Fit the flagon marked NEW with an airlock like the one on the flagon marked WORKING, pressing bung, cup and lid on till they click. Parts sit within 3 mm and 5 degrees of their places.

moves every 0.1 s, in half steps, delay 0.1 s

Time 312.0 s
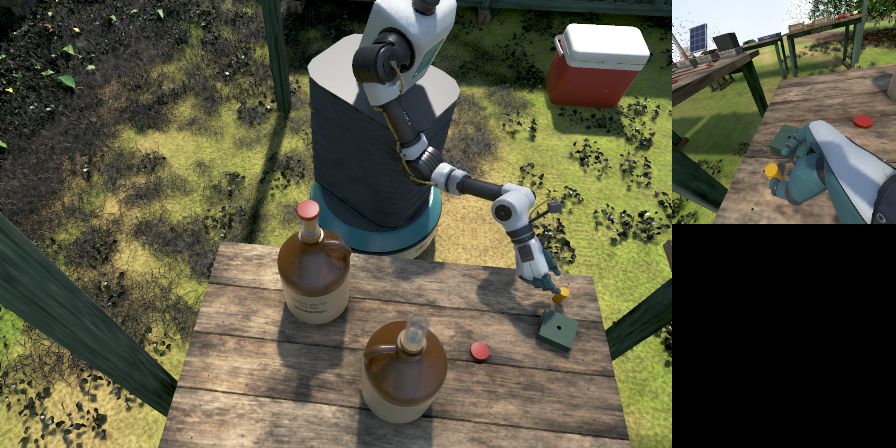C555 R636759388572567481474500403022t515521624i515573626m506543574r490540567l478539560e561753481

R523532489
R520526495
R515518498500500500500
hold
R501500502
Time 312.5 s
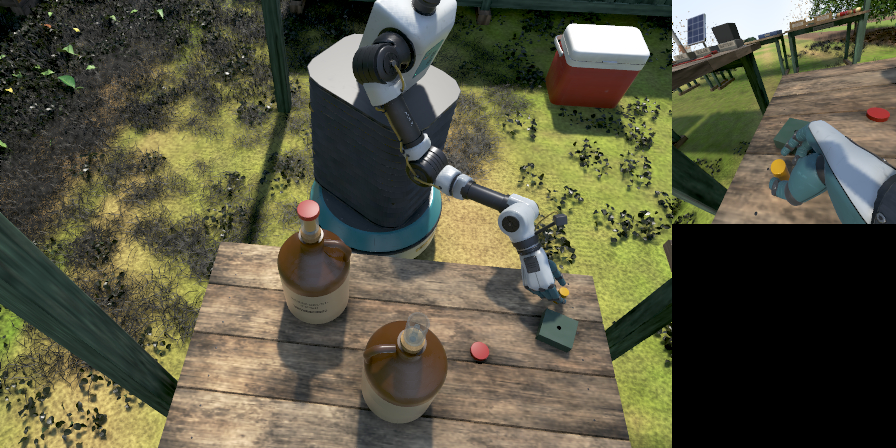C555 R642767385572567481474500403022t515521624i515573626m506543574r490540567l478539560e563751479

hold
hold
R501496502t500511500i500488500
R502496500t501503499i501494499m500500499r500500499l501500499
Rt500503500i500495500m499500500l501500500
R500494502t500504500i500496500
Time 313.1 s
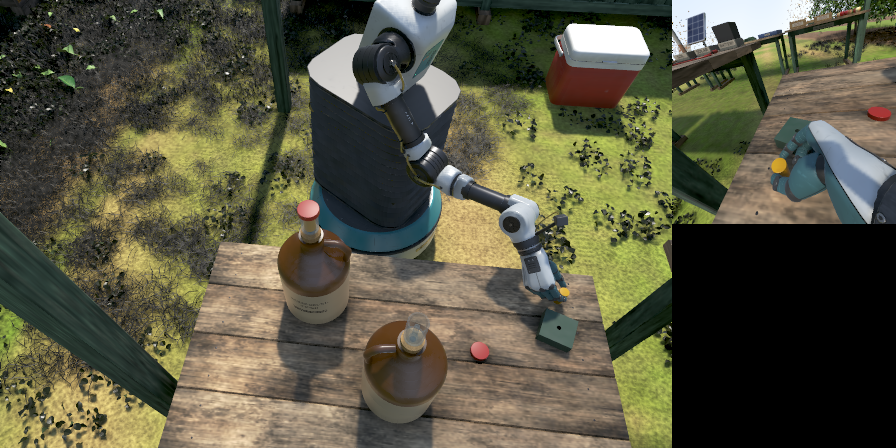C555 R642767384572567481474500403013t515527624i515566625m506544574r490540566l479539560e564750479

Rt500503500
R500496502t500504500
Rt500503499i501494498m501500499l500500499
R500494502t500507498i501491497m501500497r500500497l500500497
R500482502
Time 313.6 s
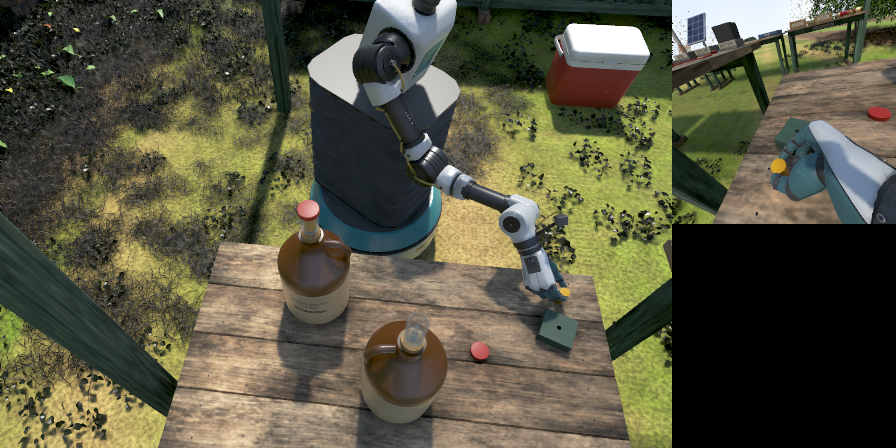C555 R642767384572567481474500403011t515528625i515564626m506543574r490540566l479539560e564750479

R500466502500502500500t501509498m500500497r500500497l501500497
R494446501m500500497r500500497l501501498
R484432498500504500500t501508498m500500497l500500498
R467414492500506500500m500500497r500500497l500500498
R451408488500510500500
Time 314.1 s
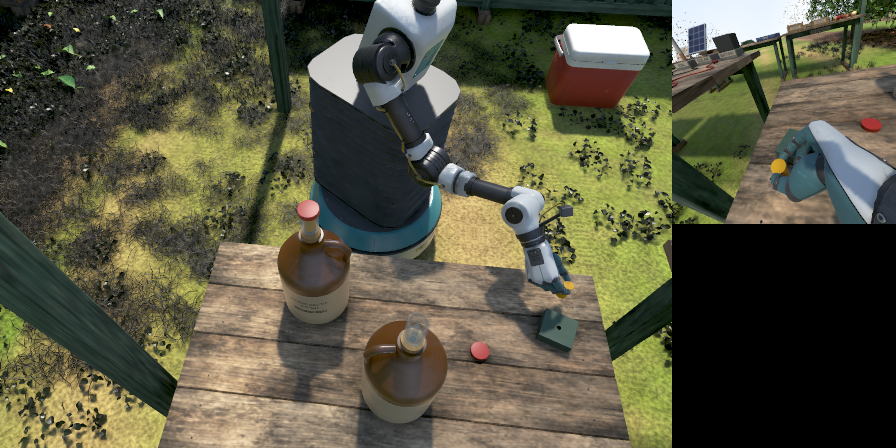C555 R640755384571567479472500404010t515528624i515563625m507544569r490540561l479539555e565749478

R438404483500510502500m500500497r500501498l500501498
R431408481500512502500
R425412479500512500500
R421418478500512500500m500501498r499501499l500501499
R419420476500514500500
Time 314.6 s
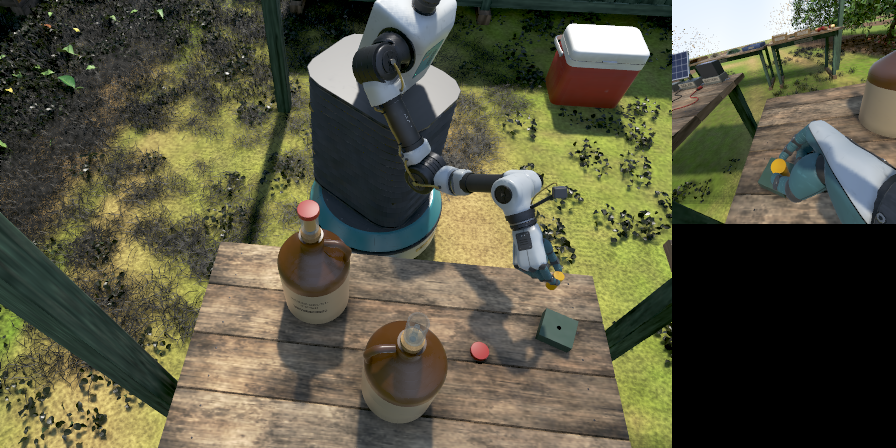C555 R625734379569567473463500407010t515528624i515563625m507544566r490541559l479540553e561747470

R416422475500516500500
R414426475500516500500
R414426475500514500500
R414430475500516500500
R412432474500516502500
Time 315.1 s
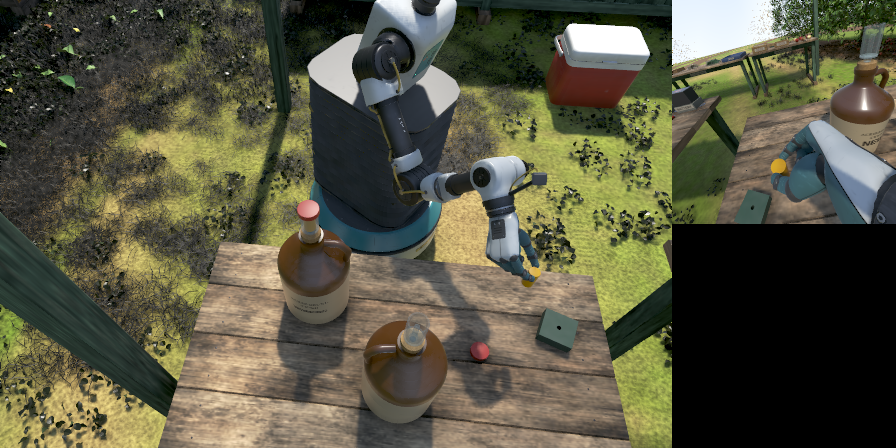C555 R600713371565567463450501413011t515528624i515563625m507545564r490541558l478541552e551742455

R410432474500516502500
R408432473500516500500
R408434473498516500500
R408436471498516500500
R408438471500516500500
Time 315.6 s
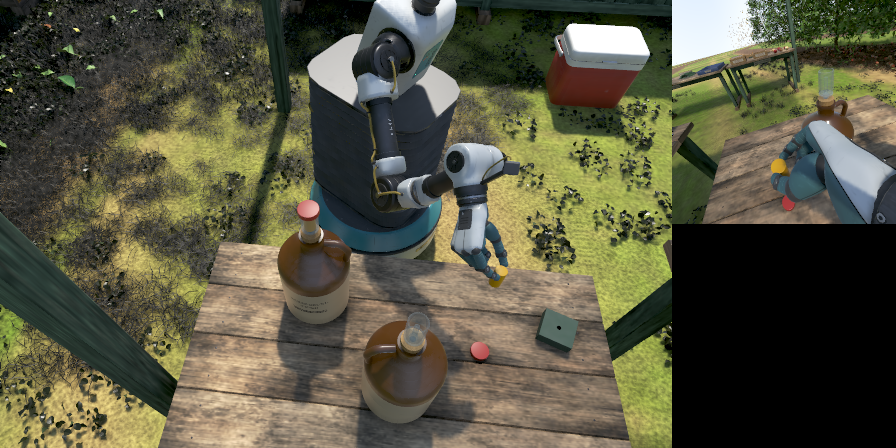C555 R578698363559567455439500421011t515528624i515563625m507545564r490541558l478541552e535733440

R408438471500516500500
R406438471500514502500
R407440469500514502500
R407440469500514500500
R407440469500514500500
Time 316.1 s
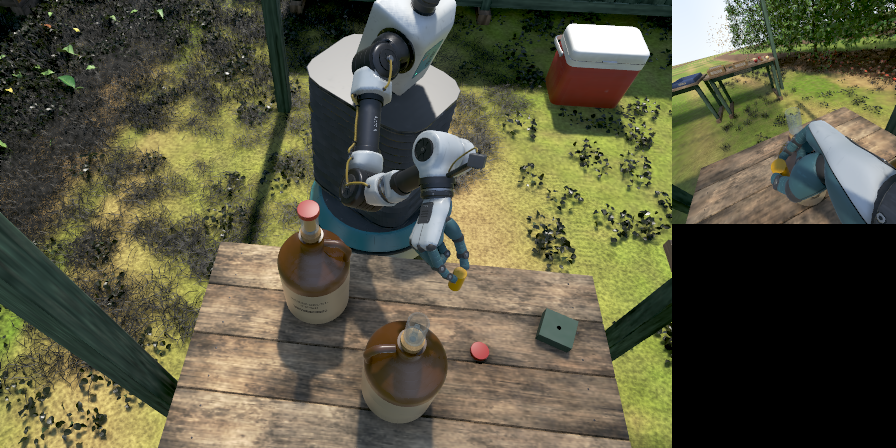C555 R551682353551567447428500431011t515528624i515563625m507545564r490541558l478541552e515718431

R409442469500512500500
R415444469498510500500
R425452471498508500500
R440460475
R456466477500504500500
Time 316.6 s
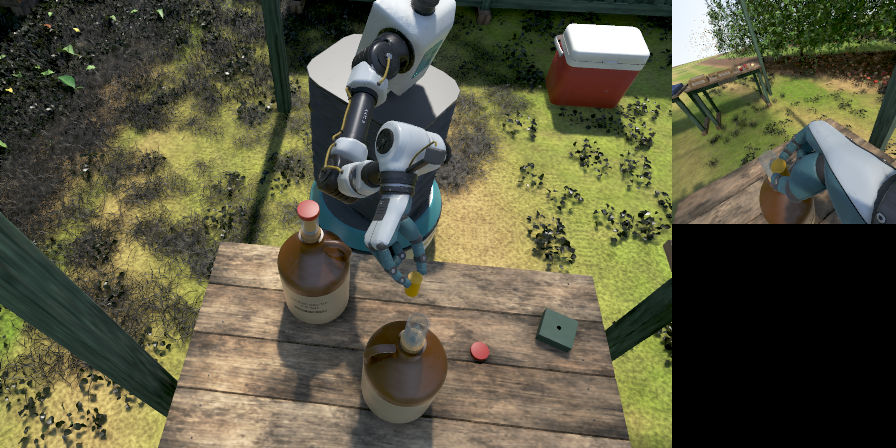C555 R530670345547567442422500437011t515528624i515563625m507545564r490541558l478541552e502704429

R474474481500504502500
R488484491
R496492499
hold
hold
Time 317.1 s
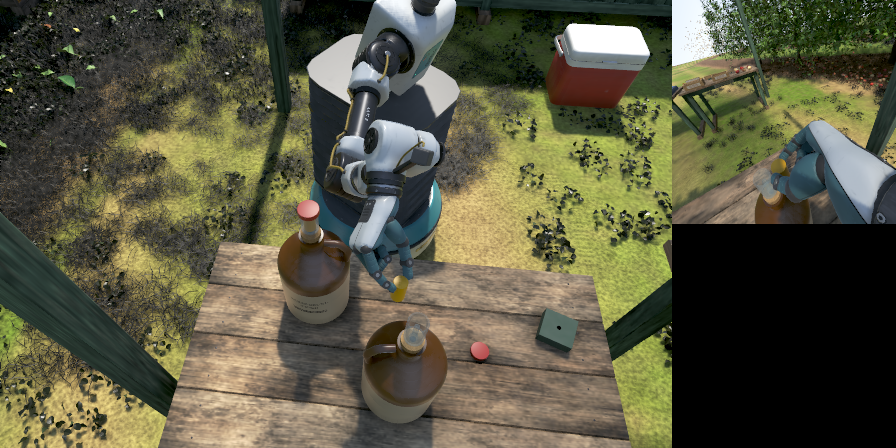C555 R523665340545567441421500439011t515528624i515563625m507545564r490541558l478541552e505700427

hold
hold
hold
R501494504
hold
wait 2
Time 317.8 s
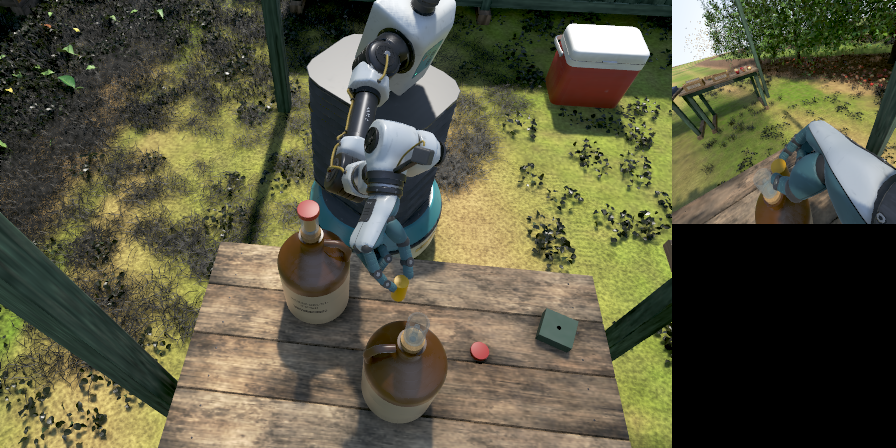C555 R523665341545567441421499439011t515528624i515563625m507545564r490541558l478541552e506700427

R506498493499500498500
R514498483
R523500475
R526500469
R526502469
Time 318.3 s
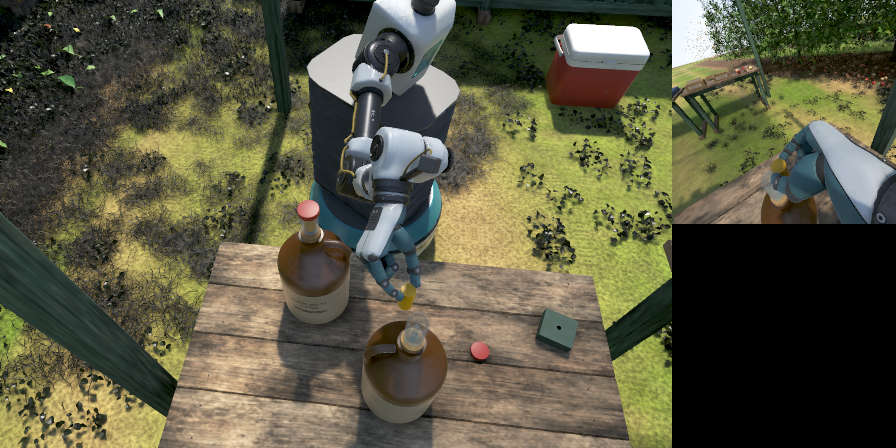C555 R527665336546566441421500438011t515528624i515563625m507545564r490541558l478541552e512700426

R523502473
R517504482
R509504490
R503506497
R500508500
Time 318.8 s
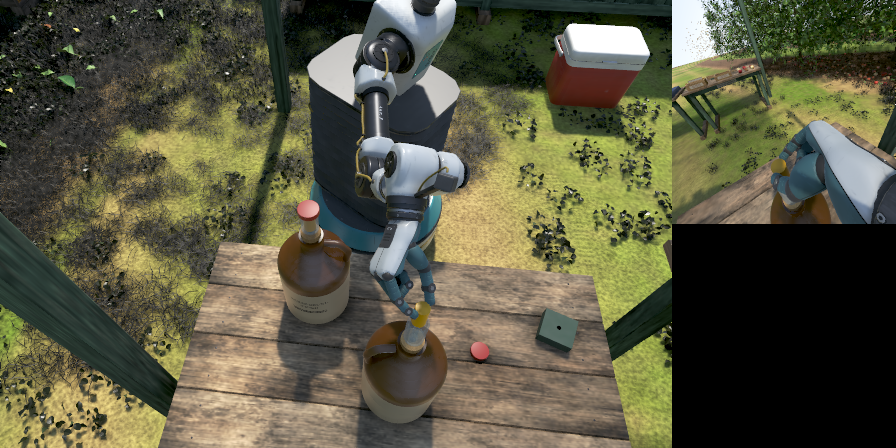C555 R531667330546566441421500439011t515528624i515563625m507545564r490541558l478541552e522699424

R500512502500500498500
R501516504
R501516504
R499516504
R499518504
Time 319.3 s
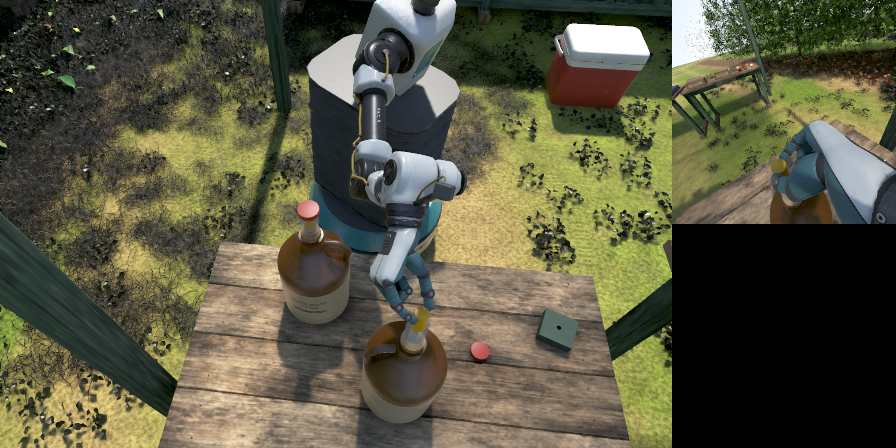C555 R532672330546566441421501439011t515528624i515563625m507545564r490541558l478541552e519702425

R499518504
R499518504
R499516504
R499508504
hold
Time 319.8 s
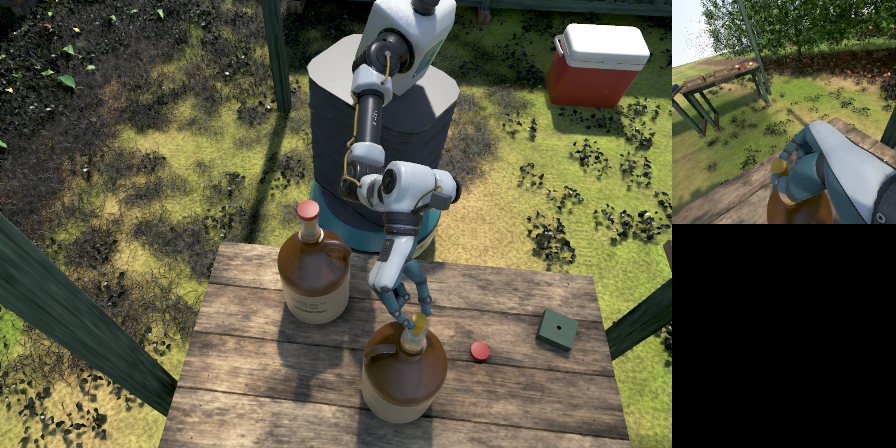C555 R531678330546566441421501439011t515528624i515563625m507545564r490541558l478541552e514705427

hold
Rt501506499i501495499
R501494502t500502500i500498500
Rt500499500i500501500
Rt500497500i500503500
Rt500495500i500505500
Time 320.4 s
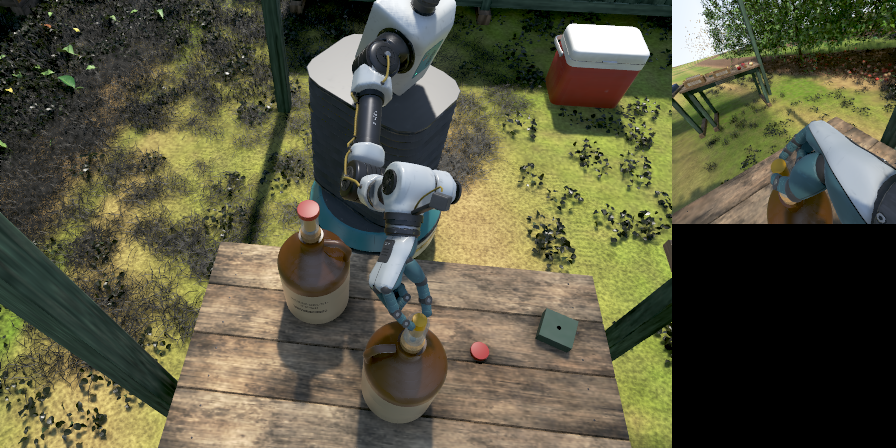C555 R532678329546566441421501439012t515527624i515564626m507545564r490541558l478541552e514706427

Rt500491500i500510500m500501503r500500502l501498502
Rt500494500m500499506l501498503
R499496504m499500506r500499506l501498503
Rm499500505l500500505
Rm500499505r500499505l500500504
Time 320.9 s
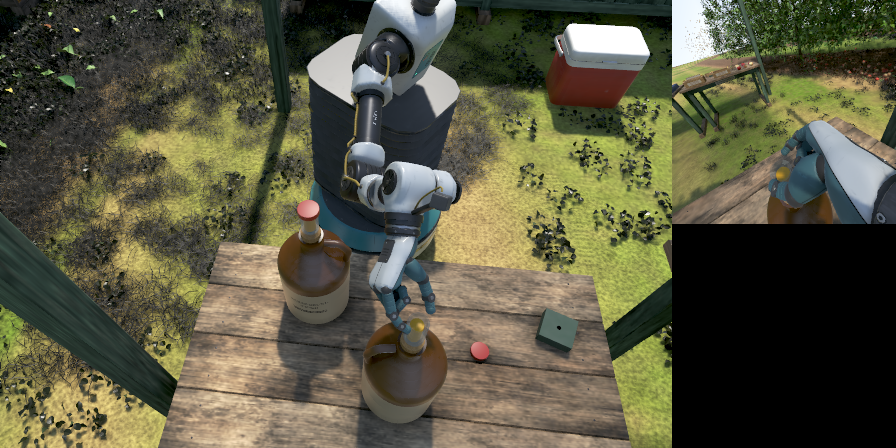C555 R532678330546566441421501439025t515519624i515574626m507544569r490541561l479539555e514706427

R496488509t500492500i500508500r500500502
R491476520m500500502r500500502
R494472540l500500501
R506476561500498502500
R525492574501496502500
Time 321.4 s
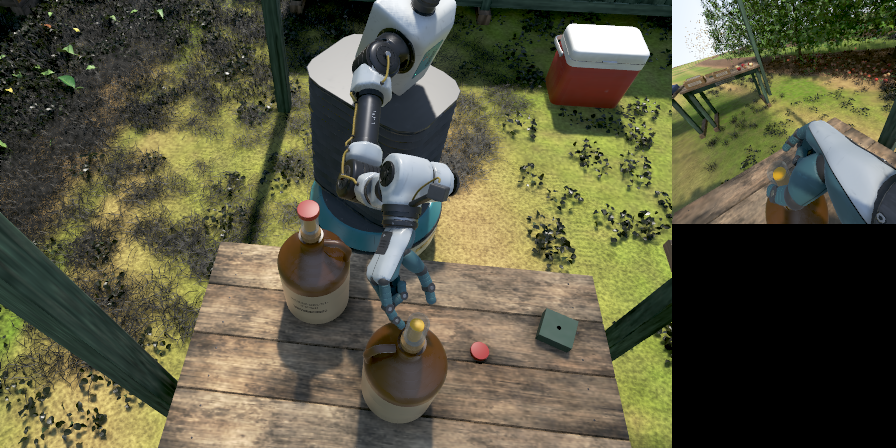C555 R531675333546566441421501439036t515512624i515582626m506544574r490540566l478539559e512705427

R542512578502494500500
R556536575502494500500
R562554567502492500500
R562568557502492500500
R558578547501492502500
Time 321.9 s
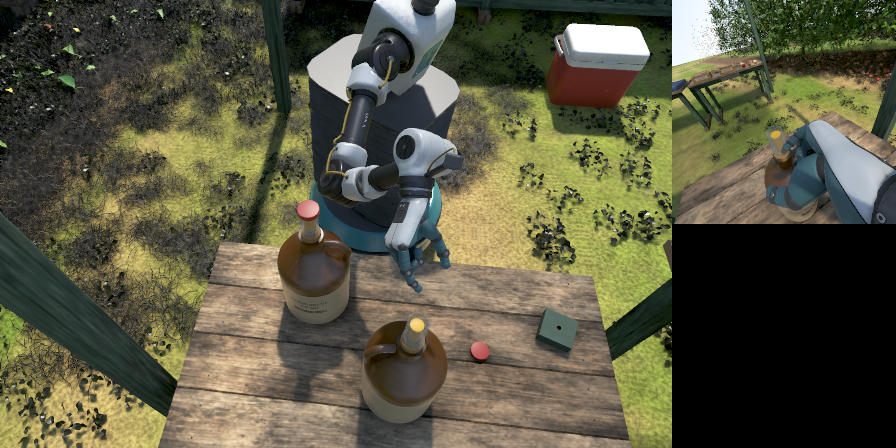C555 R542681352548567443424500435037t515511624i515583626m506544574r490540566l478539560e501711431

R556584541503492503500
R552586533504492501500
R549592527502492500500
R546594522501490502500
R543596517501490502500
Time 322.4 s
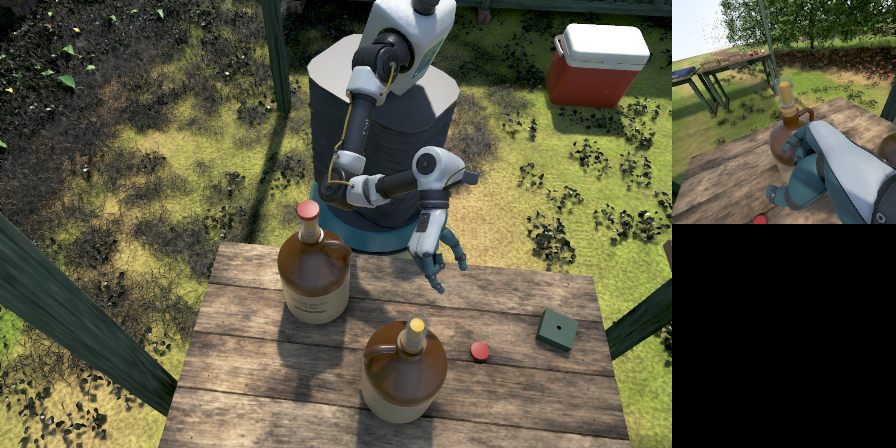C555 R555701361550569448428500431037t515511624i515583626m506544574r490540566l478539560e502726439

R540596512501492502500
R537598507502492500500
R536600503502492500500
R533600498501494502500
R535598492500494502500
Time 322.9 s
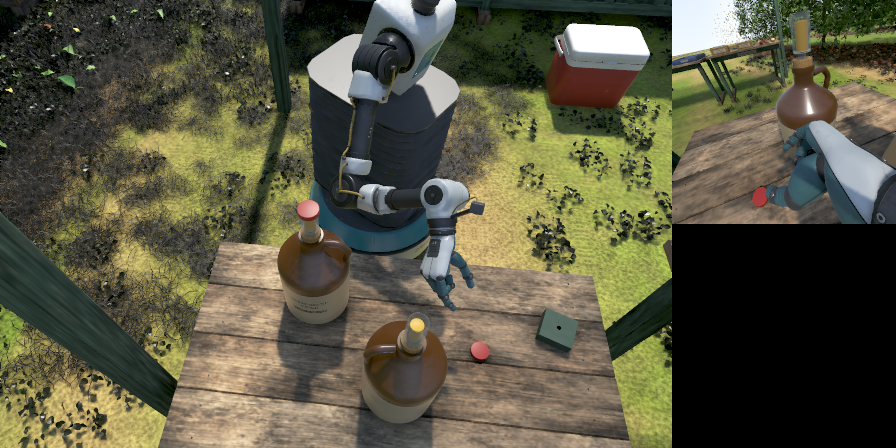C555 R567731364553570453434500425037t515511624i515583626m506544574r490540566l478539560e509743451

R534596488500494502500
R531592485500494500500
R529582482500494500500
R526570480
R523554481500498500500
